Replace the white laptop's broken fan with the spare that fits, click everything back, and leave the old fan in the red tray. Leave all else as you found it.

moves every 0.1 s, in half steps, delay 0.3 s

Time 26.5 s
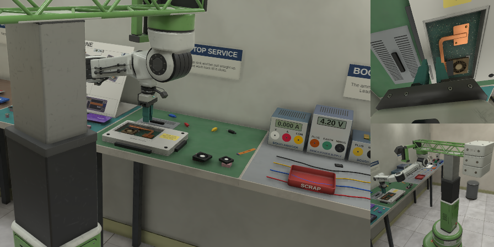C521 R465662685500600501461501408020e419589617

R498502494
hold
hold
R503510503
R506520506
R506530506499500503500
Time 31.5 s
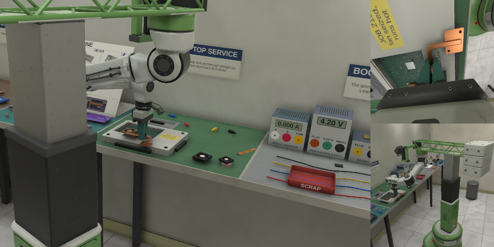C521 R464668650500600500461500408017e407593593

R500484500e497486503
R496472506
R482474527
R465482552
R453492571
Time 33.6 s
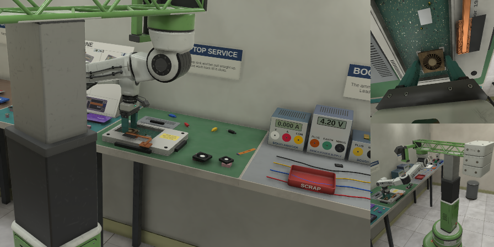C521 R448671676500600499461500408065e412592604

hold
R500502500500500500460
R500502500500500500460
R499502498500500500460
hold
R500502500500500500460
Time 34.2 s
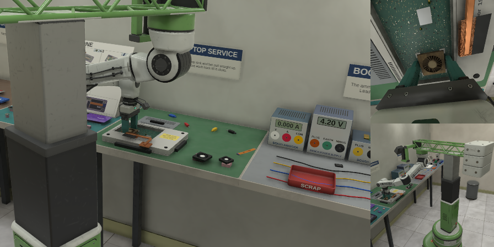C521 R448672676500600500461500408065e412593604

R500502500500500500490
R500502500500500500490
R500502500499500496490
R500502500497500492500
hold
hold
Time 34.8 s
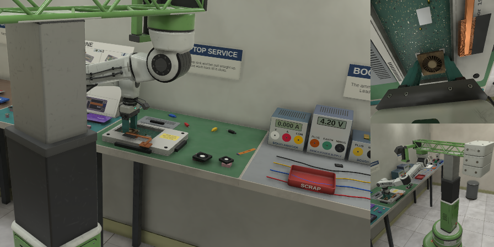C521 R448672676502600499461500408057e412593604

hold
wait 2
R502496499501500504500
R502486499502500506500
R503470497501500504500
R509458495
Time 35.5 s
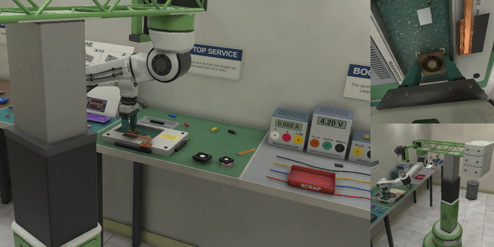C521 R448672676502600499461500408057e412593604

R536458481e495476504
R569468466e498482507
R588482455e504494511
R595494450
R597500449
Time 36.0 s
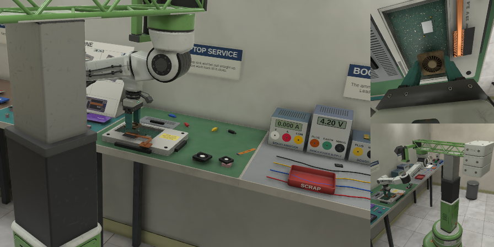C521 R456663672500600500461500408057e411588604

R599500449
R597500449e527514535
R599500449e534512543
R597498449
R597498449
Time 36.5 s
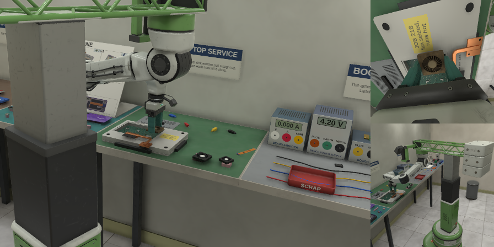C521 R482662658500600500461500408057e415592611

R597500449
R599500449e563524554
R599498449e570524556
R597498449e578528553
R597500449e585528551
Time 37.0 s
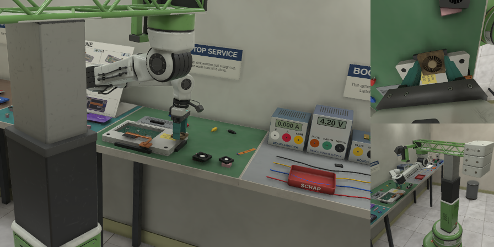C521 R509662644500600500461500408057e429598624

R597500449
R597500449
R597500449
R597498449e610522532
R597498451e613516526
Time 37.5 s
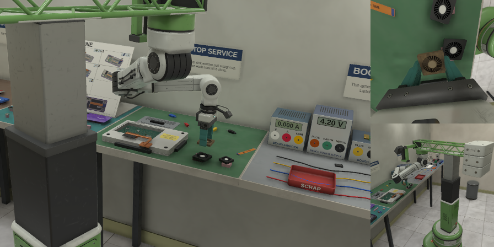C521 R535662631500600500461500408057e453606637

R597500449e613516516
R597500449e615516507
R597500449e613518497
R597500449e610536477
R597498449e606550459
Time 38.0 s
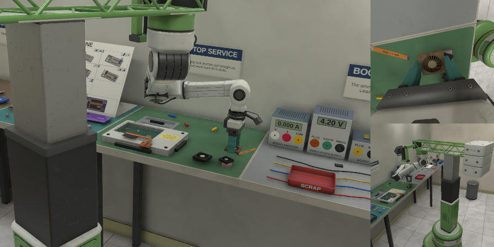C521 R562662617500600500461500408057e484612643

R597500449e604546451
R597500449e601532450
R597498449e599520451
R597498449e597508451
R597500451e594498453
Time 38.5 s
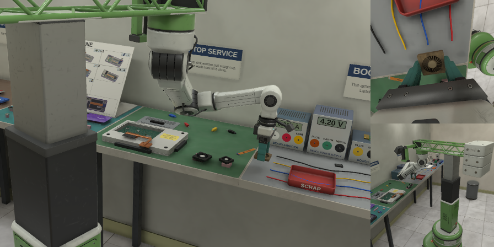C521 R589662603500600500461499408057e514622633

R597500451e592488453
R597500451
R592502455
R582510461
R555520475
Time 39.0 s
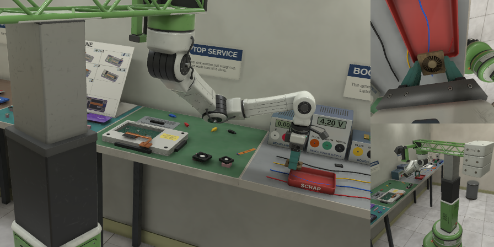C521 R615662589499600500461499408057e540620620

R530522488
R512514498
hold
R501500502
hold
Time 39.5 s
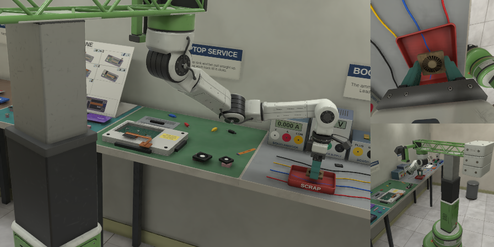C521 R628667583500600500461500408057e550617612

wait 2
R501516502
R500532500
R499532498
R500520500e500500500
R500514500
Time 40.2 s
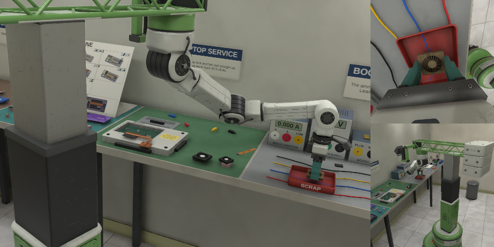C521 R628669583500600500461500408057e550619611

R500510500
hold
hold
R500500500500500500514
R500498500
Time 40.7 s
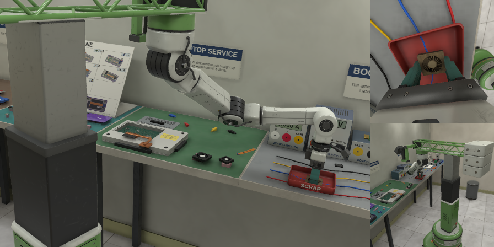C521 R628674583500600500461500408057e550619611

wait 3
R500496500
R500480500
R496462501
R475448509500502500500
R451446517
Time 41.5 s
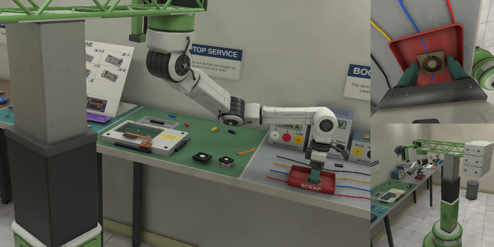C521 R628673583500600500461500408071e550618611

R423464527500502500500e441516544
R402486534501504502500e418528545
R392496537499504503500e407536538
R392500537499504503500e403536532
R392500537501504502500e399534527
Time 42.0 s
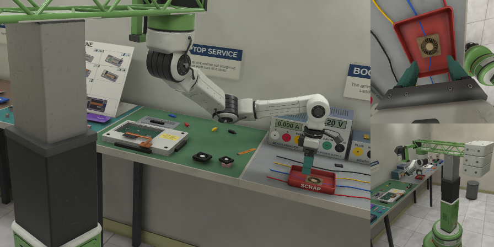C521 R615662588501600500460500409071e537621620

R392500537501504502500e397528521
R390500538499504503500e394524518
R390502538499506503500e390520513
R392502537e388516507
R394500537500504500500e387494516
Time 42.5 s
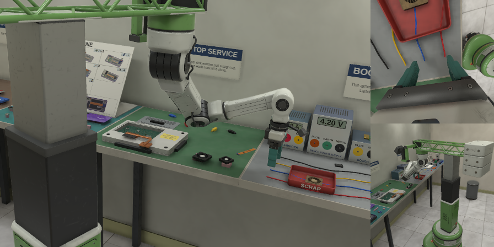C521 R586662598501600500456500410071e510630627

R392500537501504502500e381476522
R391500540501504502500e377458524
R390500538499504503500e373450519
R390502538499504503500e373458500
R398504535498504501500e378468479
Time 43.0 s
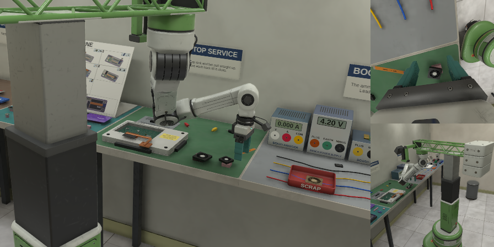C521 R557662608501600500453501412071e478627631

R409510531500504500500e392472470
R436518522e425480473
R464522512
R486516507
R496506501
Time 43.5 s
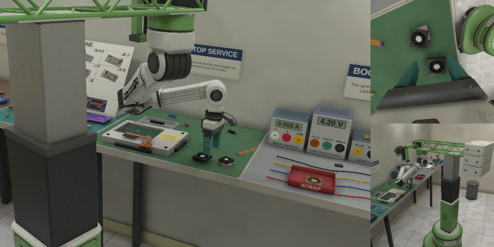C521 R531664617501600500449501414071e448618626

hold
hold
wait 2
R503500501
hold
hold
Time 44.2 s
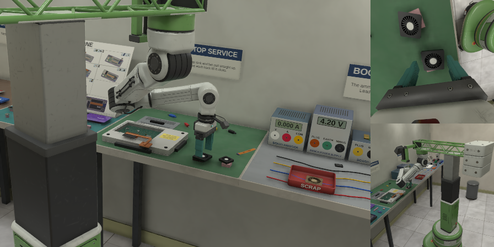C521 R528666618500600500449500414071e446618625

hold
R495510498500512500500
R490520497498520501500
R493524498498514501500
R498520501
hold
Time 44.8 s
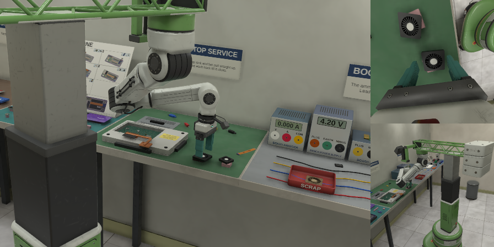C521 R527668618500600500444500417071e445617625

R500502500
hold
hold
R500500500500500500460
R500500500500500500460
R499498498502500499460
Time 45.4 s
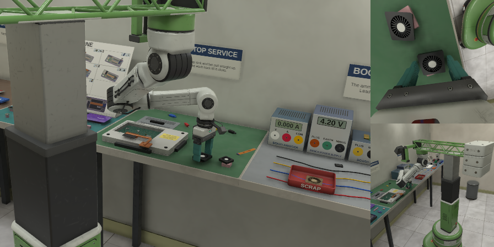C521 R527671618500600499441499419071e444618624

R499498498
R500500500501500502460
R500500500501500502490
R500498500500500500490
R498484501500500500490
R495468504500498500500
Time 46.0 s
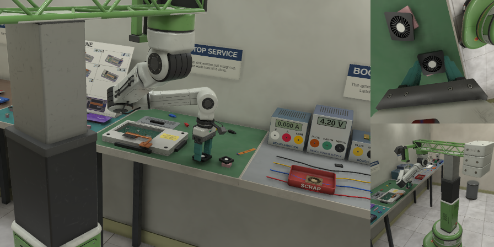C521 R527671618499600500441500419057e445618624

R476456517500496500500
R453456535500496500500e451458492
R432470549500496500500e430452476
R420488557500494500500e422458459
R413498562498492501500e426462452
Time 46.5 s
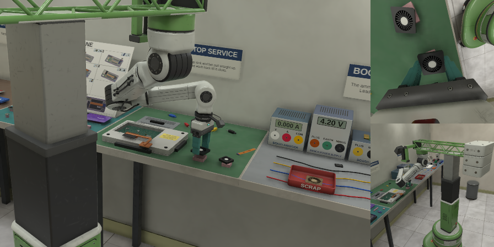C521 R521663622500600500443500418057e439613624

R414498564500492500500e434464451
R416498563500494500500e443466452
R415500561500494500500e453468457
R413500562501494502500
R413500562501494502500
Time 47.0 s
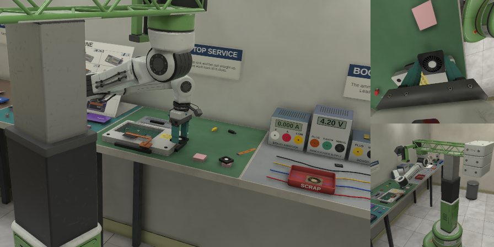C521 R499661638500600499448500415057e421602612

R416498563502494499500
R415498561502494499500
R413498562500492500500e484478484
R414500564500492500500e489478493
R416500563501494502500e492484496
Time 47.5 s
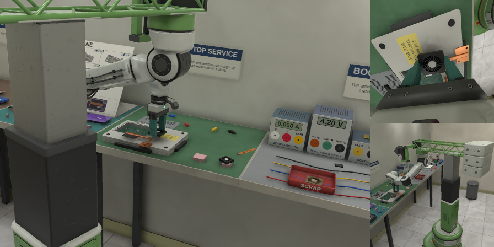C521 R475661655500600500453500412057e412596602

R417502560501494502500e496490501
R425514553500494500500e501498504
R439528544502494499500e507508508
R463534528
R486534509
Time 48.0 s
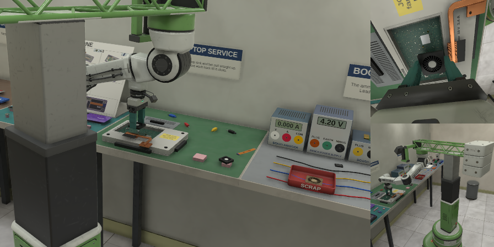C521 R453663672500600499459499409057e411593602

R498520501501500502500
hold
hold
hold
R503504501499498498500
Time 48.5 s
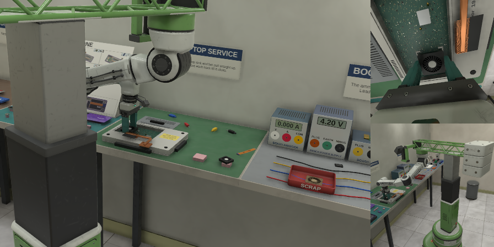C521 R448669675500600500460500408057e412596602

R504508501
R504508499
R502508499
R500508500
R500510500
R502514499
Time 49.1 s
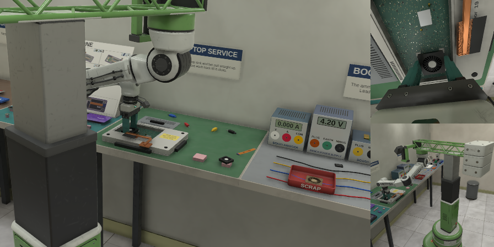C521 R448671675500600500461500408057e413597603

R502512499
R502514499
hold
hold
R502508499
R502502499
R502498499
R502496499
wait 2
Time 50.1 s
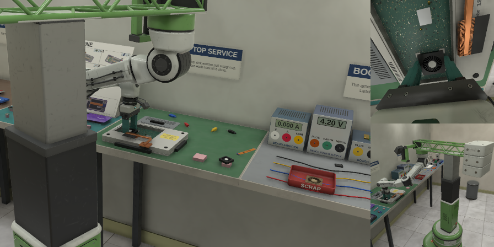C521 R448672676500600500461500408057e413598602

R502498499498500501510
R502498499498500501508
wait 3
R500496500
R499484498500500500500
R501470496e490480497
R512462479502500499500e485478486
